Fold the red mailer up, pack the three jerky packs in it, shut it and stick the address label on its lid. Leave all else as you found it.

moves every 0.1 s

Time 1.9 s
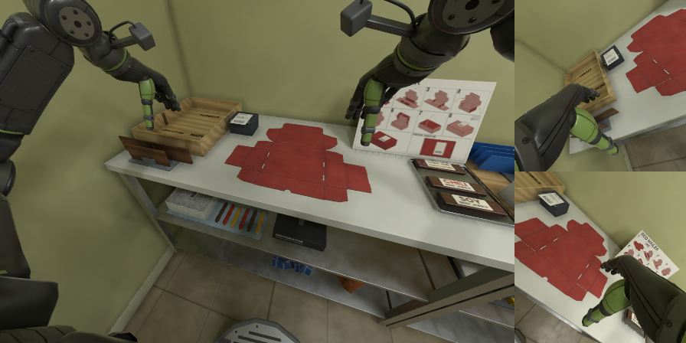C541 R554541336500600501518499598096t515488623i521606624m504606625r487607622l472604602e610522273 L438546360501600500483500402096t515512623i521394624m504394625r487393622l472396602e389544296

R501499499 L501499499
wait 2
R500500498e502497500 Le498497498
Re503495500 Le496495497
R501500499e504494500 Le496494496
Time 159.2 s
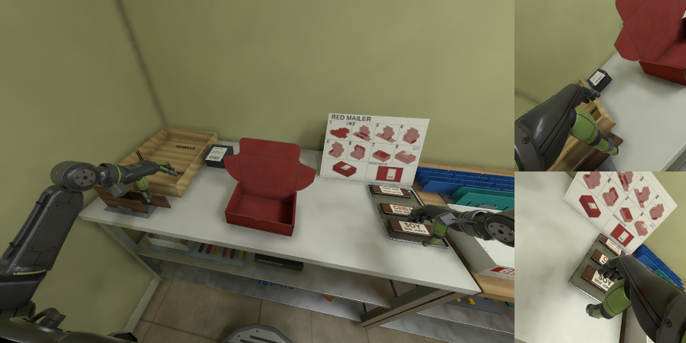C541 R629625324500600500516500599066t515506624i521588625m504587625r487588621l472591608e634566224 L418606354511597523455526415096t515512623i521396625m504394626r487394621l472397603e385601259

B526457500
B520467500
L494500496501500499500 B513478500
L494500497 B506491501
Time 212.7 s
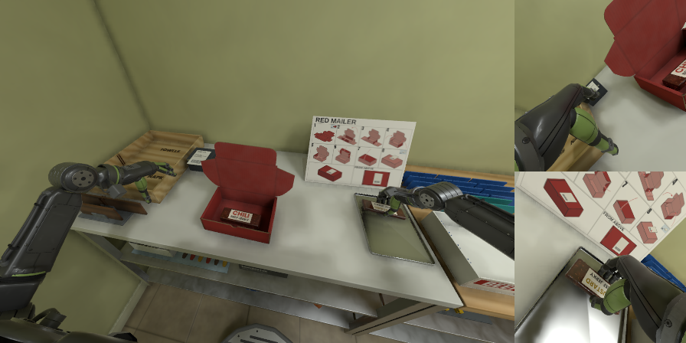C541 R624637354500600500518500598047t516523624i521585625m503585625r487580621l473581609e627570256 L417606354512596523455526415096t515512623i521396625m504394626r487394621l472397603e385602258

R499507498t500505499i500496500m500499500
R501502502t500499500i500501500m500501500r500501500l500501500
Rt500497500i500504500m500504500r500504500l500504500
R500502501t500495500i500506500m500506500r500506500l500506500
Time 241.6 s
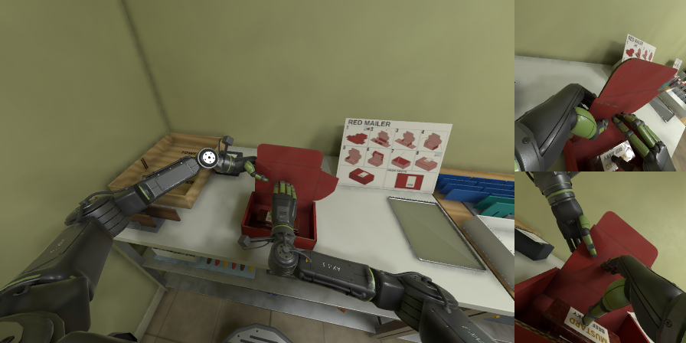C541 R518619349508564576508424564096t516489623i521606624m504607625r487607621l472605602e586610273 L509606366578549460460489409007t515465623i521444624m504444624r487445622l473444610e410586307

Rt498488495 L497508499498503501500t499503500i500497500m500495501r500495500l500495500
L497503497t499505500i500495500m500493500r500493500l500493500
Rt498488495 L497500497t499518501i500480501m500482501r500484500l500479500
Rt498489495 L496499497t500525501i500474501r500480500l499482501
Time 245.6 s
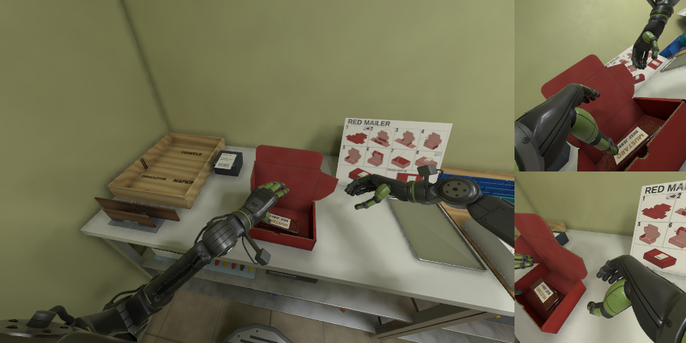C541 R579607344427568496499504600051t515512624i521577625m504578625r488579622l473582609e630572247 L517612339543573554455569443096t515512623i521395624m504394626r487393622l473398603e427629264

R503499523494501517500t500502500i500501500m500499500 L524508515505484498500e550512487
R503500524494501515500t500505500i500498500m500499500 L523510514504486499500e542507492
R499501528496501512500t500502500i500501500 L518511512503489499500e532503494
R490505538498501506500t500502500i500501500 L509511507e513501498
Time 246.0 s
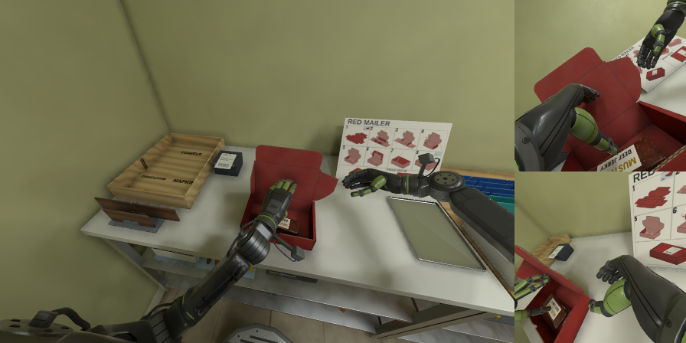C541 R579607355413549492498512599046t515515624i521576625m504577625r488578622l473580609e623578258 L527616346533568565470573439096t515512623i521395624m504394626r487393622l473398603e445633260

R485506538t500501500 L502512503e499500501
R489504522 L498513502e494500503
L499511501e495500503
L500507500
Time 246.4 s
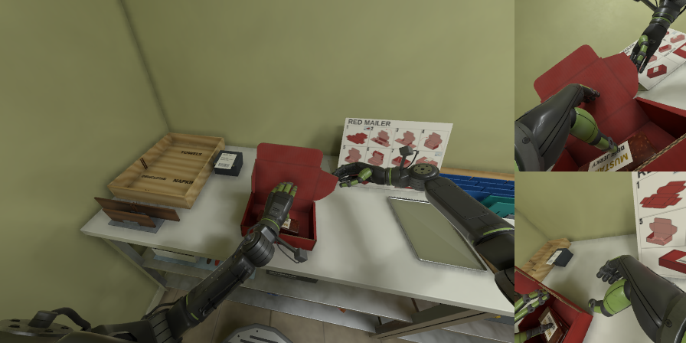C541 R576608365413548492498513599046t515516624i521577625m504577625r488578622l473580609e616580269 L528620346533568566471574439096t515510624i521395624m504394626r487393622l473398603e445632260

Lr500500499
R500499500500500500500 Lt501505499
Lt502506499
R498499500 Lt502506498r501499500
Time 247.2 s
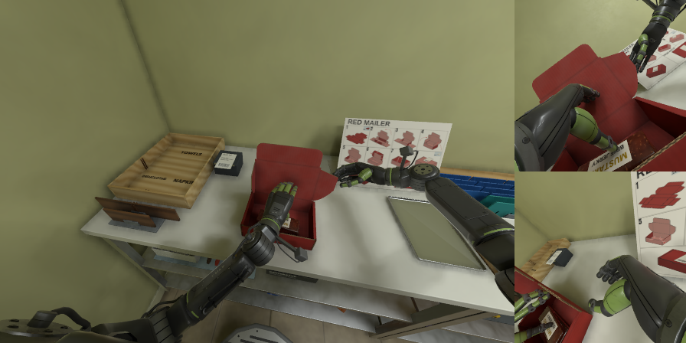C541 R576609366413548492498513599046t515516624i521577625m504577625r488578622l473580609e616580270 L528620347532568566470573439096t515509624i521395624m504394626r488394622l472397603e444632262

Lt502509497
Lr499498500
R499499499 Lt502510497
R498499499 Lt502510496r499497500
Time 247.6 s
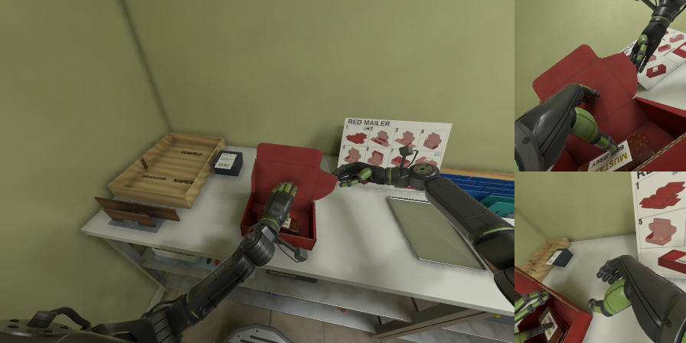C541 R576609366413548492498513599046t515516624i521577625m504577625r488578622l473580609e616580270 L528620347532568566470573439096t515510624i521395624m504394626r488394622l472397603e444632262

R488502502 L498506501500500499500t502511496
R474505506e495501506 L497506501500500497500e495500498
R469506507 L496507501499500495500t503511496r500498499e493499500
R474503505 L496507501499500495500e494500499
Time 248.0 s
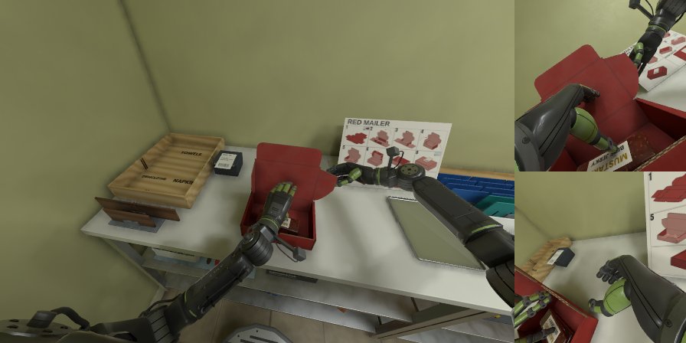C541 R567611368413548492498513599046t515516624i521577625m504577625r488578622l473580609e614581272 L527620347535567565473574439096t514510624i521395624m504394626r488392622l472397603e442632262

R485500491500501500500 L497507501499499495500r499499499e497501496
R494496475 L498507500499499496500
R494493468 L498508499499500497500t502512495
R484493470 Lr499500500
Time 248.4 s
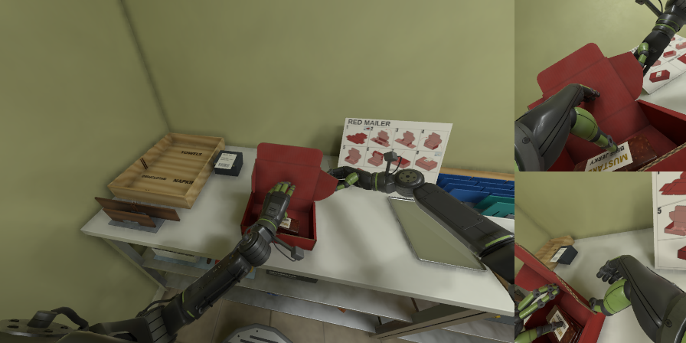C541 R563610360413548493500513599042t514520624i521577625m504577625r488578622l473580609e619580264 L527620347539565565477575438096t514510624i521395624m504394626r488392621l472397603e441632262

R474495479 Lt503514495r498500500
R469495488t501500501i500496500m500497500r500496500l500498500 Lt503514495r498501500
R473496496t502502501i500495500m500495500r500495500l500496500
R482498500i500495500m500495500r500495500 L499508502
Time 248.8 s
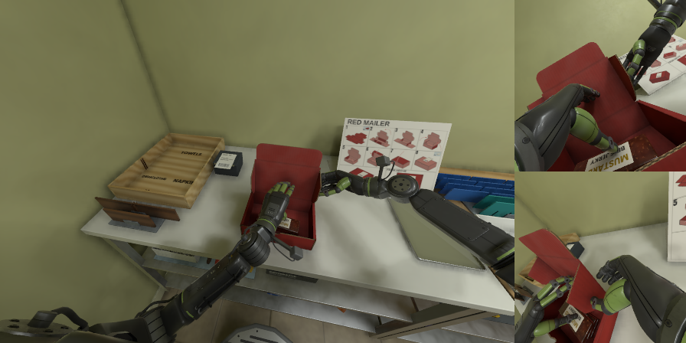C541 R553608354413548493499513599037t513522624i521574625m504574625r488575622l473578609e621579262 L526620347539565565478575438096t516511623i521395624m504394626r487393621l472397603e441632262

R487499502t502504500i500495500m500495500r500495500l500496500 Lt502514494
R488499502t502504500i500495500m500495500r500495500l500496500
R488499502t502504500i500495500m500495500r500495500l500496500 Lr499500501
R489499502t502498500i500499500m500495500r500495500l500496500
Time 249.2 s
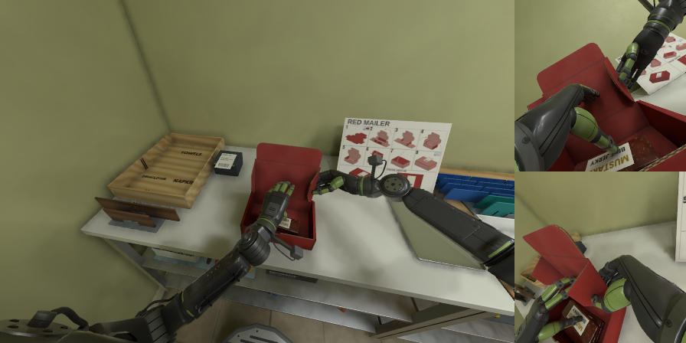C541 R548608355412548493499513599027t514527624i521569626m504568625r488569622l473573609e620579264 L527620348539565565478575438096t516512623i521395624m504394626r487394621l472397603e441632262

R489499503t502500500i500498500m500499500r500494500l500492500 Lr500499501
R488499504t502507499i500495499 Lr500499500
R490499505t502509498i500496499 Lt501514494
R492500505t502509498i500496499m500498499l500498500
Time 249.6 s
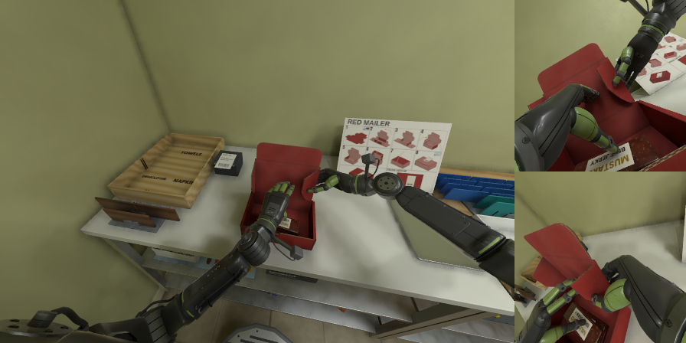C541 R545608356412548493499513599023t514529624i521567625m504567625r488563622l473565609e619580266 L527620348539565565478575438096t516512623i521395624m504394626r487393622l472397603e441632262

R493499505t502507498i500495499r500498499l500498500e497496507
R495499506m500498499e497496506
R495495504501502499500t501506499i500496499m500498500e500496502 Lr500499499
R495490502502504499500t502507499i500497499e503493499
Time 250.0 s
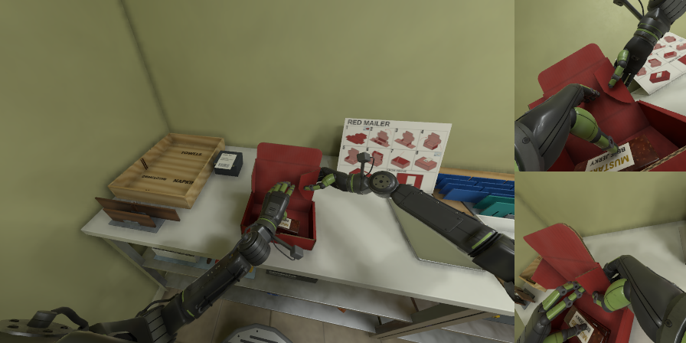C541 R543608358413548494500512599015t514533623i521562624m504565624r488562621l473564609e618578268 L527620348539566564478575437096t516512623i521395624m504394626r487393622l472397603e441632262

R497491501502504499500t502508498i500497499m500498500l500499500 Lr501500500
Rt501504499i500497500l500498500 Lt500514494
R499498501t501500500i500499500r500501500
Ri500499500
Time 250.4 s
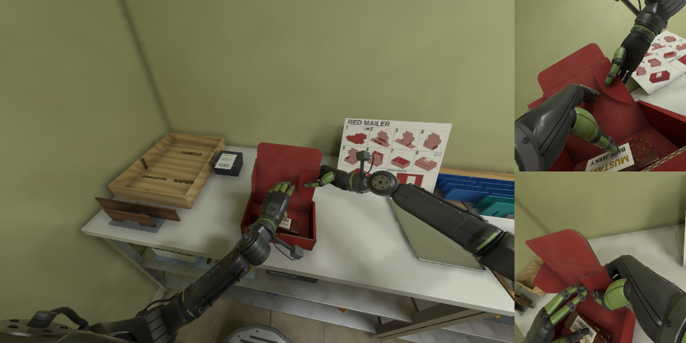C541 R542606359413549498504511599011t515536622i521561624m504563624r488562621l473562609e619577268 L527620348539566564478575437096t516512623i521395624m504394626r488393622l472397603e441632262

Rt501501500
Rt501503500
hold
Rm500499500l500499500 Lt500513494
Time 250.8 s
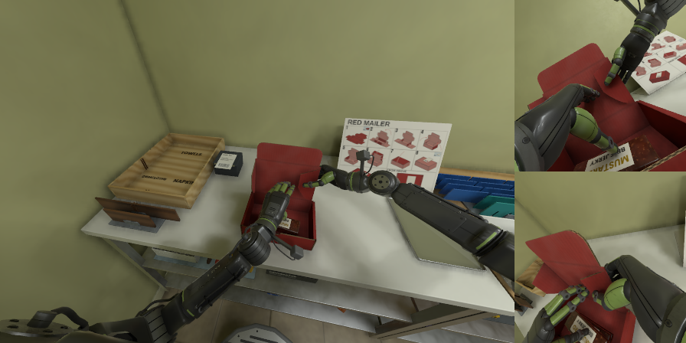C541 R542606359413549498503510599012t514534623i521561624m504563624r488563621l473562609e619577268 L527620348539566564478575437096t515512623i521395624m504394626r488393622l472397603e441632262

Rt501504499i500499500
Ri500498500m500499500l500499500 Lt501512495
R499500500 Lt501511495
R499504500499498500500t501499500i500502501m500503501r500504501l499503500
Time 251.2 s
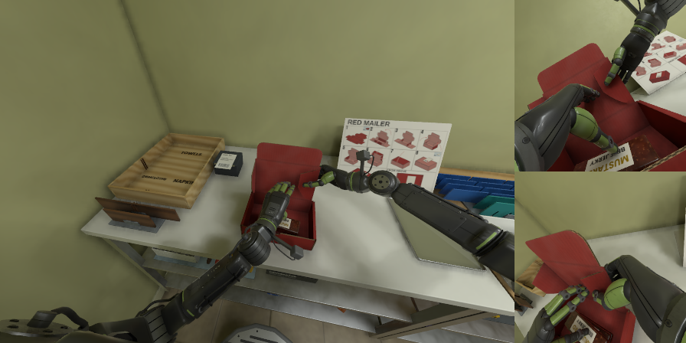C541 R542606359413549498503511599011t515535623i521560625m504562624r488563621l473561609e618577268 L527620348539566564478575437096t515512623i521395624m504394626r488393622l472397603e441632262

R499508499498496501500t500487501i500512501m500512501r500512501l499513501
R500507498498497501500t500478501i500519501m500517501r500516501l499517501 Lt500512495
R501503497t500479501i500518500m500516500l500519499
R502499496t500485500r500509500l501512499 Lt500511495
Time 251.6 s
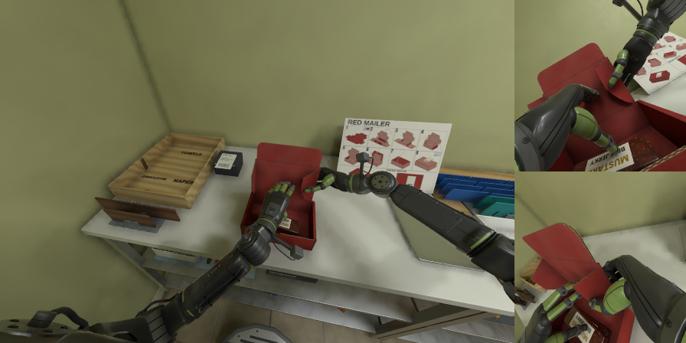C541 R543608358412548493500513599048t515515624i521578626m504578625r487578622l472578610e617579268 L527620348539566564478575437096t516511623i521395624m504394626r488393622l472397603e441632262

R502498495t500491500
R503499495t500495499 Lr499500500
R504499495
R505499495t501500499 Lt500511496
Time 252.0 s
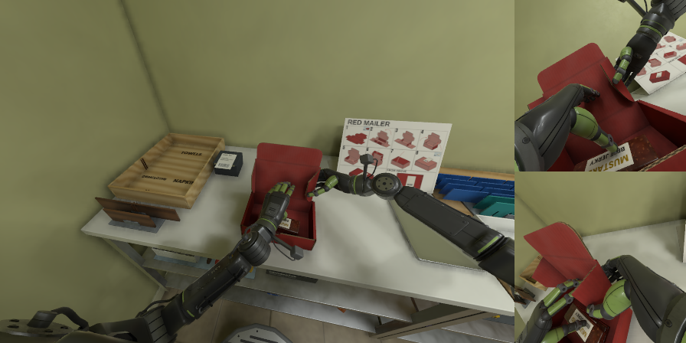C541 R545608356412548493500513599061t515506624i521582625m504582625r487582622l473584610e619579266 L527620348539566564478575437096t516511623i521395624m504394626r488393622l472397603e441632262

R506499495t501502500 Lt500510496
R508499496t501503500
R510499497t500504501
R512499498t500504501 Lt500510496
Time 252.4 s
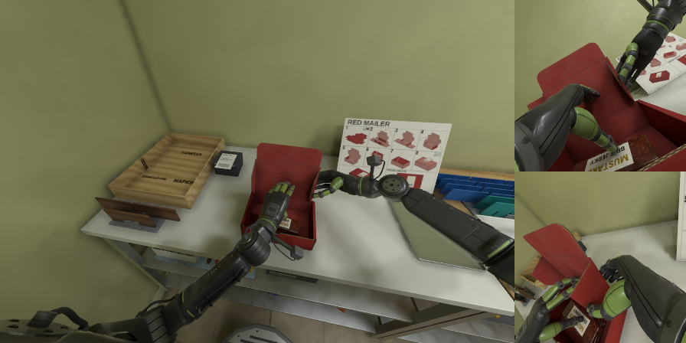C541 R549608354412548493500513599059t515508624i521582625m504582625r487582622l473584610e621579263 L527620348539566564478575437096t515511623i521395624m504394626r487393622l472397603e441632262

R515499499
R528500494 L499504500
R542498488501500499500t500503500i500496500m500497500r500496500l500498500 L499500500
R532477482504502495500t500505500i500495500m500495500r500495500l500491500e519480473 L499495500t500509496
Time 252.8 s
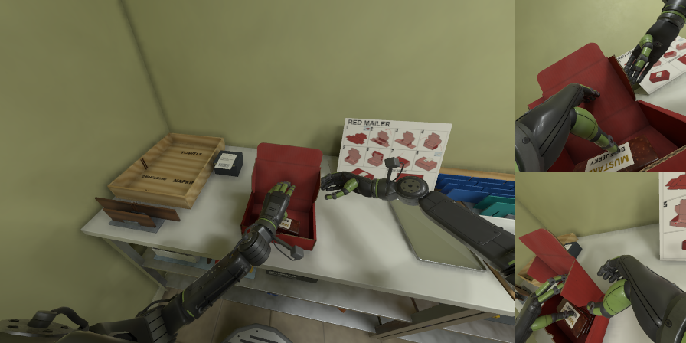C541 R561608352413548494500513599055t515511625i521581625m504582625r487582622l473584610e624579257 L527620347539566564478574437096t516512623i521395624m504394626r487394622l472397603e441632262

R508450478509505488500i500495500m500495500r500495500l500497500 L499490499501500500500r500499499
R492437478512507484500t500504500i500495500m500495500r500495500l500497500 L497483496
R487440481512507485500t500504500i500496500m500495500l500498500 L495479494t500496502e496495511
R482452490511506486500t499504500 L491484492500504503500t500493504e481492517
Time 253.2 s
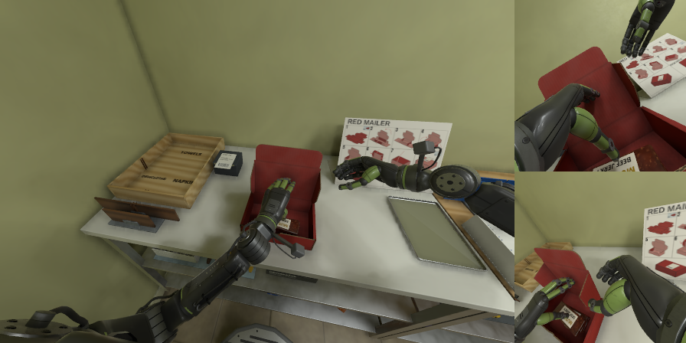C541 R562585344424564511510496599043t516517625i521575625m504575625r487575622l473578610e631563247 L526614346539565565478575438096t515519620i521395624m504394626r487393621l472397603e440631265

R477464500510506486500t500502500m500499500 L485492489499510506500e465488520
R471472507510506486500t500507499i500496500m500498500 L479497487499514508500r500500501e452483521
R468472509511506486500t500502500i500499500m500500501 L476497486499516509500e446475523
R466474509511507486500m500501500 L475497485498517508500e444467524
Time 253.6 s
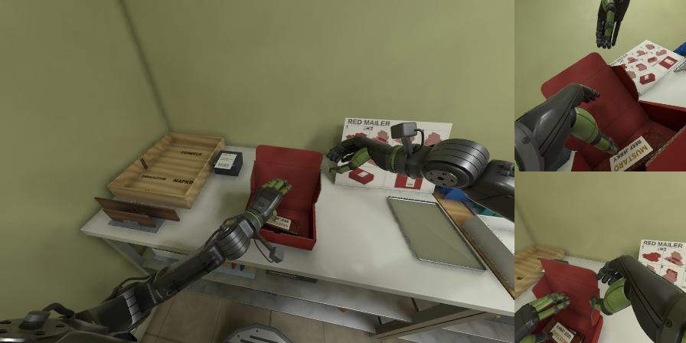C541 R552572346441576528516477596035t515522624i521571625m504573625r487574622l473576610e629557255 L518612341542571556458570442096t515512623i521395624m504394626r487393622l472397603e421624273

R465478510511507486500t500498500i500502500m500501500 L476497484496518507500e444459523
R460484515511507486500 L476498484494519507500e446451522
R455490520512507485500 L476498484493519507500e451446519
R467496515508505490500 L482498490495513505500e468461511
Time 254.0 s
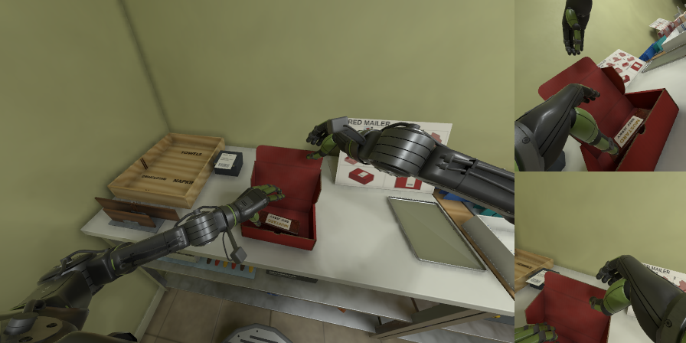C541 R535565354462580547519457588038t515520624i521573625m504574625r487574622l473576610e617554275 L508612333547580538436560452096t515512623i521395624m504394626r487393622l472397603e398604282

R486498505504502496500 L492498496e488483505
Le498496502
hold
hold
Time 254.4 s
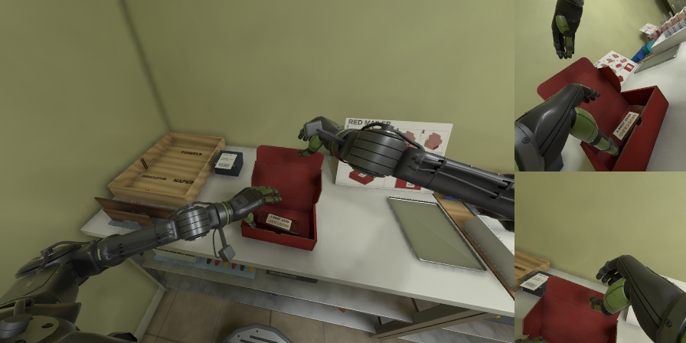C541 R532565355466579550519454586038t515520624i521573625m504574625r487574622l473576610e614554279 L506612332547581535433559454096t515512623i521395624m504394626r487393622l472397603e395600283

hold
L499500500
L499500500
hold
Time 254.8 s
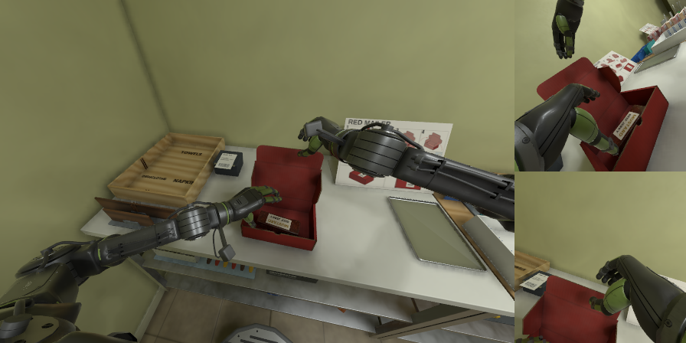C541 R532565355466579550519454587038t515520624i521573625m504574625r487574622l473576610e614554279 L506612332547581535434559454096t515512623i521395624m504394626r487393622l472397603e395599283

hold
R478498511505503493500 L490499495498508503500
R458497522509506488500 L478499492496515506500
R463497517507504491500 L469499497496514506500
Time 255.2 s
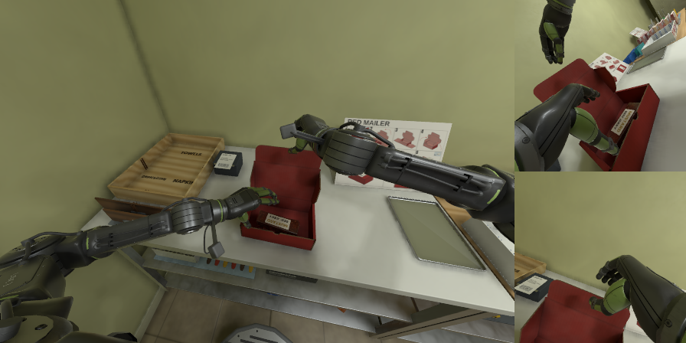C541 R526564359472579555519449584038t515520624i521573625m504574625r487574622l473576610e602553288 L503612331547583529428555458096t515512623i521395624m504394626r487393622l472397603e388589286

L468500501496510505500
R500498498 L471500501497508505500
R504498496501500500500 L474499501498507505500
L475499502498506504500
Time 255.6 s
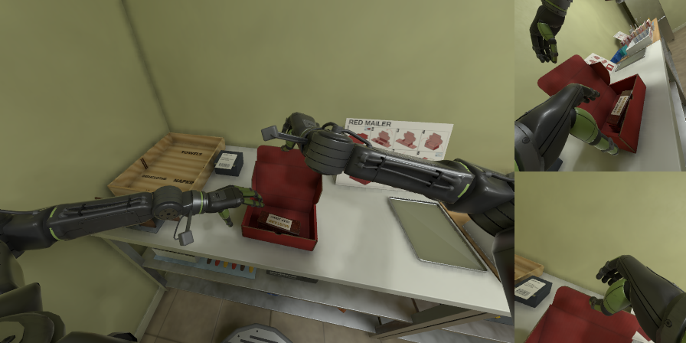C541 R521564361478578559518444581038t515520624i521573625m504574625r487574622l473576610e601553290 L489612331543588518418547468096t515512623i521395624m504394626r487393622l472397603e381570284

L474500503498505504500
L473501504498505504500e493500487
L470502513496506507500
L467502524492505511500
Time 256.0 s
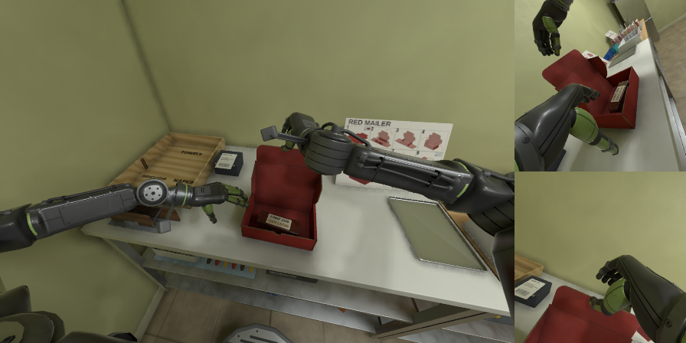C541 R521564362478578559518444581038t515520624i521573625m504574625r487574622l473576610e600553290 L476613334538592511412539472096t515512623i521395624m504394626r487393622l472397603e378567279

L467501531491504513500
L469501532491504514500
L484500536493504515500
L501498540495503515500
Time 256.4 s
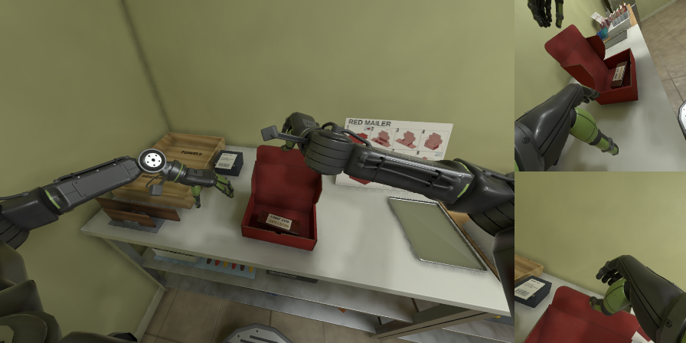C541 R521564362478578559518444581038t515520624i521573625m504574625r487574622l473576610e601553290 L463614348519598497405518475096t515512623i521395624m504394626r487393622l472397603e384568288

L512497542496502514500e538498545
L515498542498502513500
L520499541500503508500
L526501538500504503500
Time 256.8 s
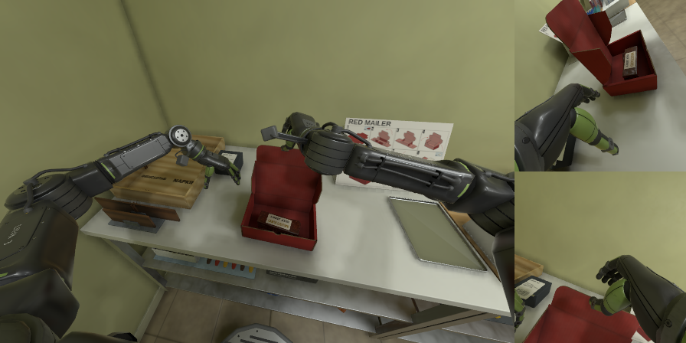C541 R521564361478578559518444581038t515520624i521573625m504574625r487574622l473576610e600553290 L468614366503600491402501478096t515512623i521395624m504394626r487393622l472397603e401568306

L531502534501505501500
L534502529501506500500
L538507516501507498500
L543512503502508496500
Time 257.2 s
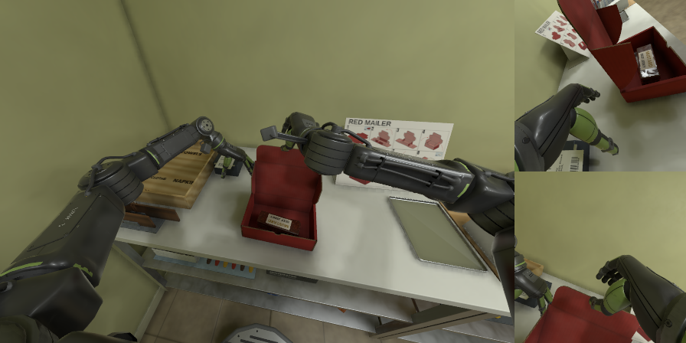C541 R521564361478578559518444581038t515520624i521573625m504574625r487574622l473576610e600553290 L482616379503600491401502487096t515512623i521395624m504394626r487393622l472397603e422569317

L544516496502509494500e535510508
L545518494501510493500e539511505
L542521491501509493500e537513504
L540523488500509494500
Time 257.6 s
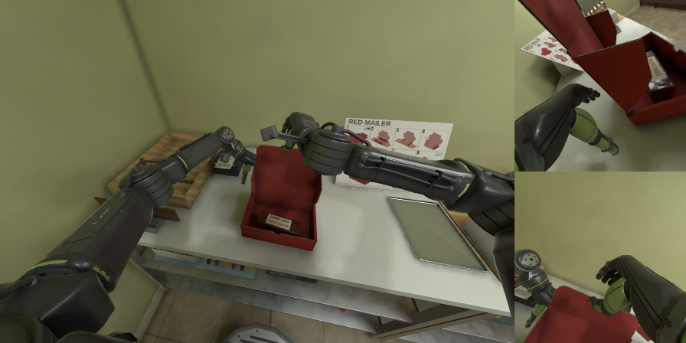C541 R521564361478578559518444581038t515520624i521573625m504574625r487574622l473576610e600553290 L502624377511599491401511502096t515512623i521395624m504394626r487393622l472397603e437574320

L537524485500509495500
L535522483500508495500
L521515488500505497500
L507504495
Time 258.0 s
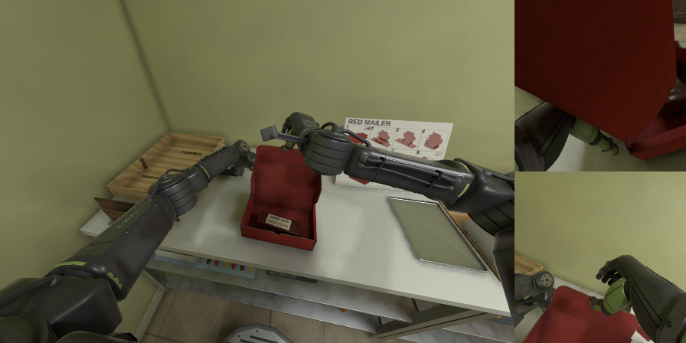C541 R521564361478578559518444581038t515520624i521573625m504574625r487574622l473576610e600553290 L516634372516598489402517513096t515512623i521395624m504394626r487393622l472397603e450579319

L500499498
hold
hold
hold
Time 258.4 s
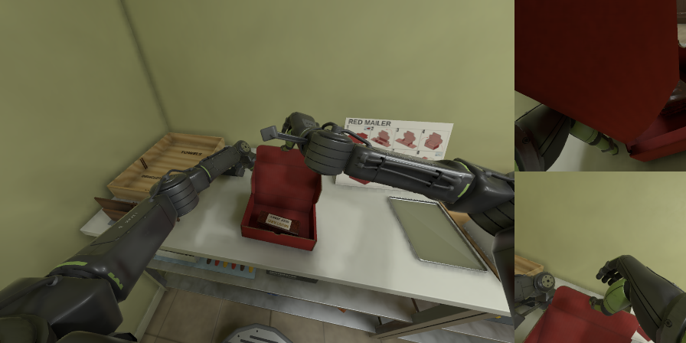C541 R521564361478578559518444581038t515520624i521573625m504574625r487574622l473576610e600553290 L516634372516598489402518513096t515512623i521395624m504394626r487393622l472397603e451579319

L499498497
R501499499
hold
hold
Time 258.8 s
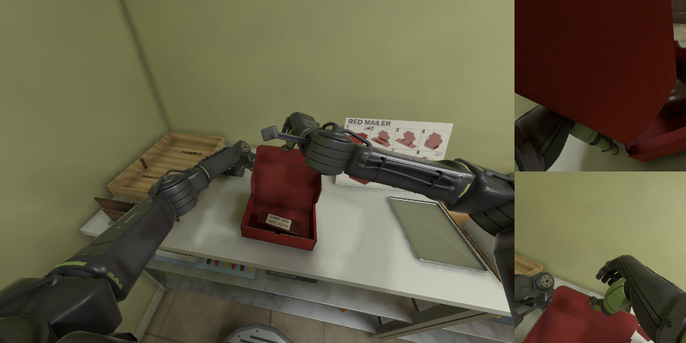C541 R521564361478578559518444581038t515520624i521573625m504574625r487574622l473576610e600553290 L516634372516598489402517513096t515512623i521395624m504394626r487393622l472397603e450580319

R501512501
R503525504
R502528503500499500500
R501522499e501513498
